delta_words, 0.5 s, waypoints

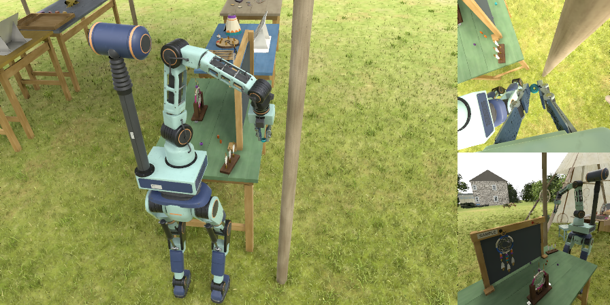R 106 883 1220, 9 94 32, 97 -1 -24, 21. Base. Camera 1360, -3 62 78, 100 5 0

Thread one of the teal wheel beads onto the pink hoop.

R right 0 tipaway 0 close 6 B494482483
